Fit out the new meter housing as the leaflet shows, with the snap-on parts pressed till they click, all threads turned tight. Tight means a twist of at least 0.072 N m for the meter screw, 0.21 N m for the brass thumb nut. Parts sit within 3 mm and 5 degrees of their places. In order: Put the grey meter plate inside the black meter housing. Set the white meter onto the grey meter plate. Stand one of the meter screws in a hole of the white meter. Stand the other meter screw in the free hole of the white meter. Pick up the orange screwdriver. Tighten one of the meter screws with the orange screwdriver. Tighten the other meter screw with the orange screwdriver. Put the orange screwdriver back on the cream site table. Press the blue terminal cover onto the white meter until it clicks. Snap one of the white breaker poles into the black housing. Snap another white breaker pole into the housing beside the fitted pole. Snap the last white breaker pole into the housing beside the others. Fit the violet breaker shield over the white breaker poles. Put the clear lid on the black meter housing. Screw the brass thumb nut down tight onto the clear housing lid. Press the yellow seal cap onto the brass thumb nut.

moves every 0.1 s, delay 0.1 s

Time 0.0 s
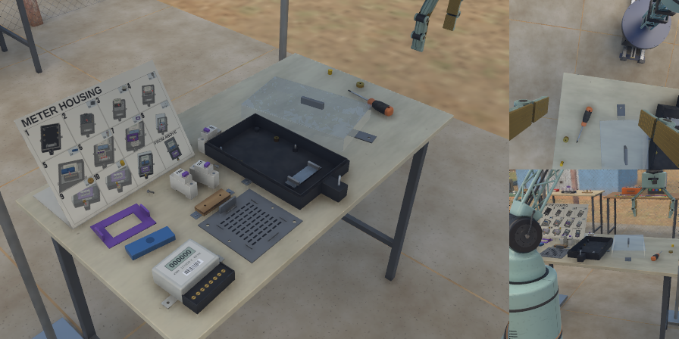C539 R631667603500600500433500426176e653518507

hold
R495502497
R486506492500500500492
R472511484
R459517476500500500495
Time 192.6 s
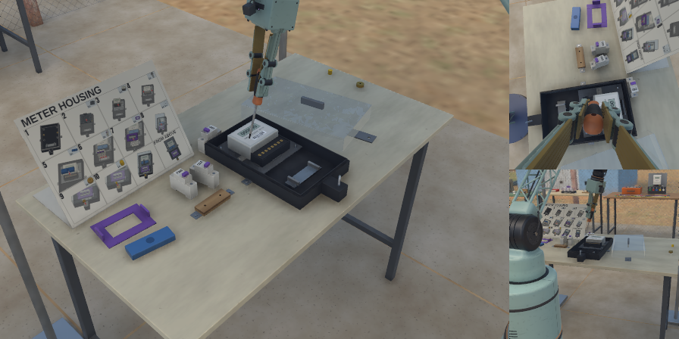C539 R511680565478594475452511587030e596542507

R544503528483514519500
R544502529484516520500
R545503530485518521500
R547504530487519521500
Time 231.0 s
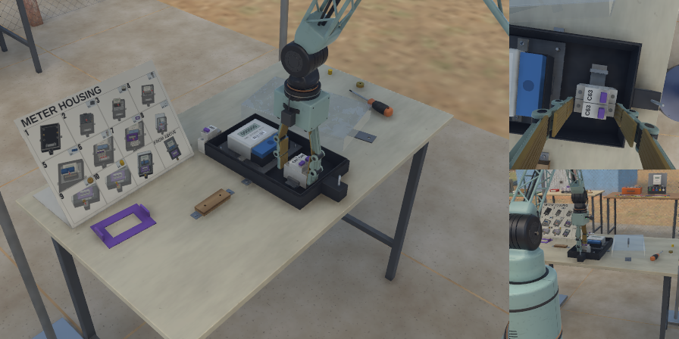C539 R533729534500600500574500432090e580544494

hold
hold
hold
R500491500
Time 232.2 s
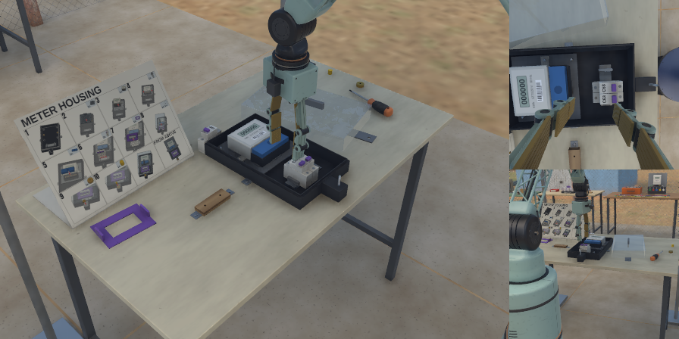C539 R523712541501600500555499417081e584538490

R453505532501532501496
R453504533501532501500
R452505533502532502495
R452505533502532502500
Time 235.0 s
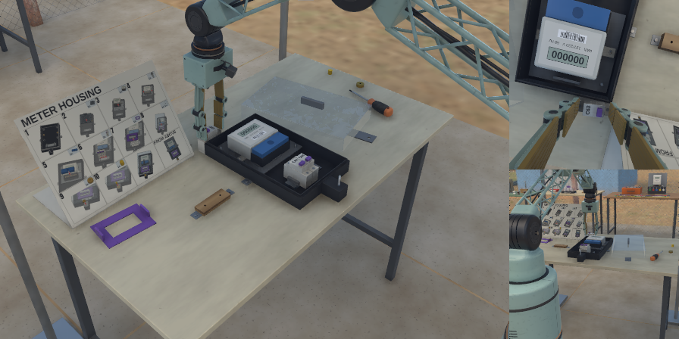C539 R471724577498600500440498420065e556590510

hold
R500500500500500500460
R500500500500500500460
R500500500500500500490
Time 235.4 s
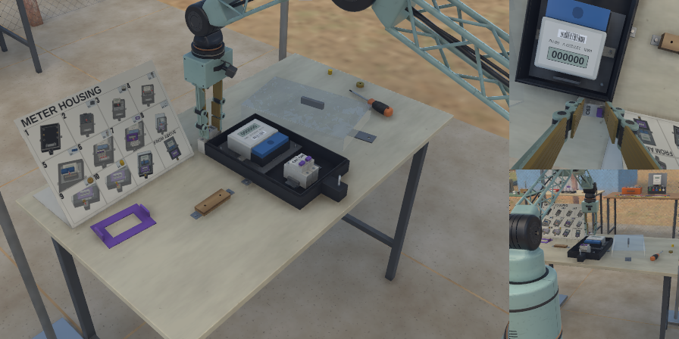C539 R471724577498600500440498420044e556589510

R500500500500500500490
R500500500500500500490
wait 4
R500490500
R500478500
R502464499500499500500
R505457498500497500500
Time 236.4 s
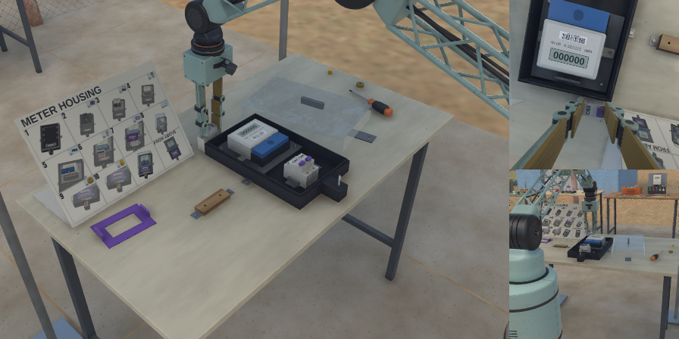C539 R471720577498600500440498420043e557587510

R513456495500493500500
R522459491500487499500
R537473485500479499500
R550485479500472498500
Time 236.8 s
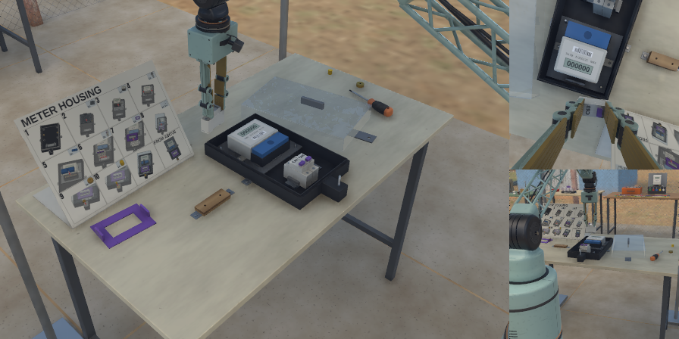C539 R476703575497600501449499414044e563572506

R558494476499468498500
R560497475499466498500
R561499476499465497500
R561500475499465497500
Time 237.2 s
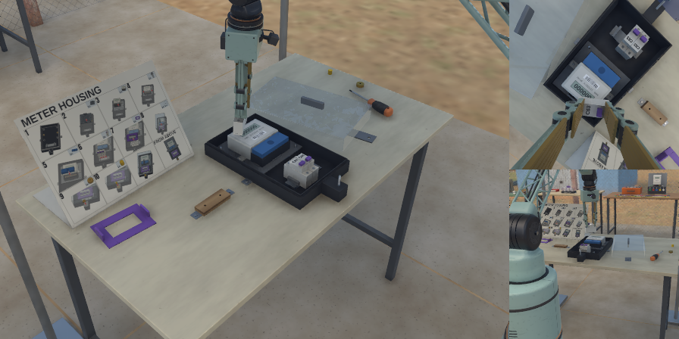C539 R498699565496600501491501400044e577551499

R561499475499465496500
R561500476499465496500
R559499476499466497500
R556501477499468497500
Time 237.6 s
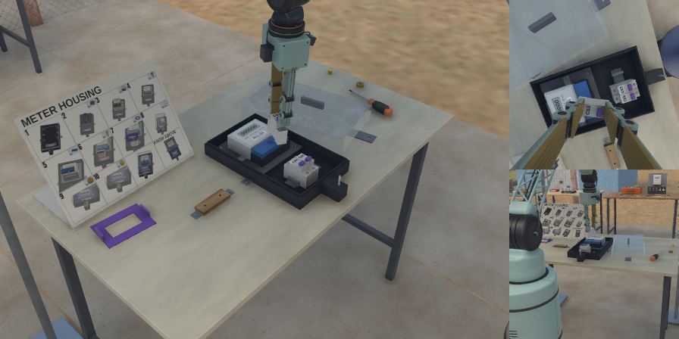C539 R527699554497600501547502412044e594532492

R545509482499475497500
R530519488499483497500
R514530494498492497500
R505535498499497498500
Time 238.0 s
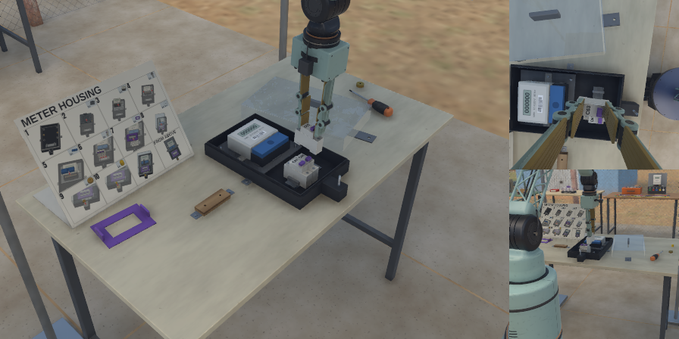C539 R543702547498600501572502431044e599528491

R500533501
R500525500
R500513500
hold
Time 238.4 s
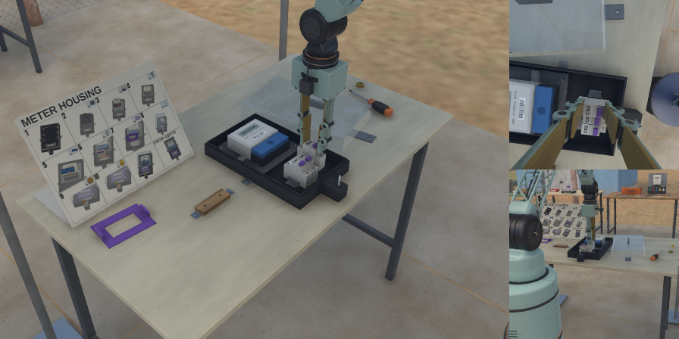C539 R544716546500600500574500433044e593536497

hold
hold
R499501499500500499500
R498503497
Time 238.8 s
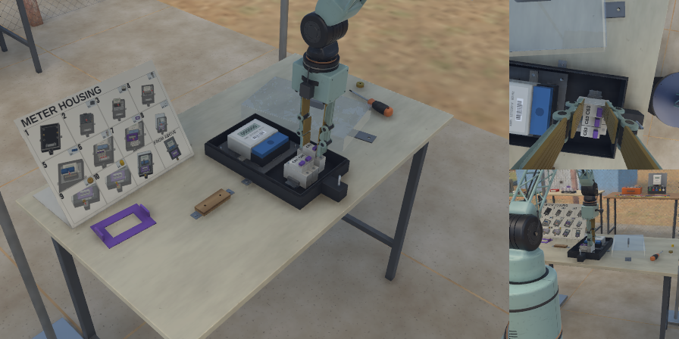C539 R544717547500600500574500433044e592536497

R497506497500500499500
R499507499
R500507500
R500507500
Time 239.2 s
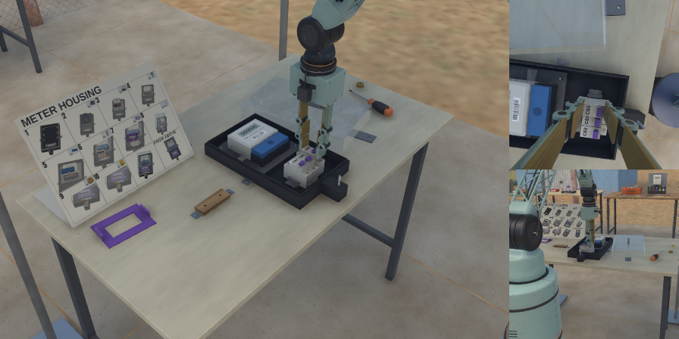C539 R543719546501600500574499433044e591538498

R500507500
R500507500
hold
hold
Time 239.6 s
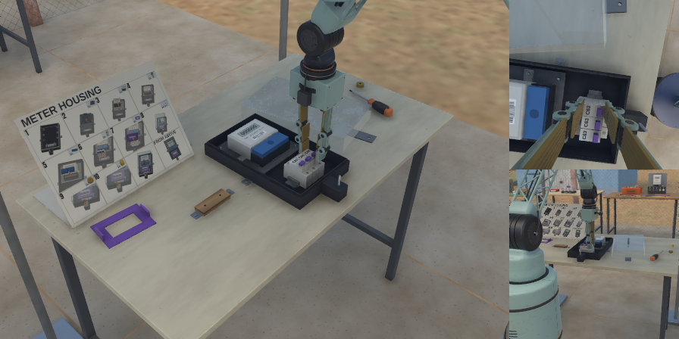C539 R544722546502600500574499433044e590540499

R499505499
R499509499
R499512499
R500515500
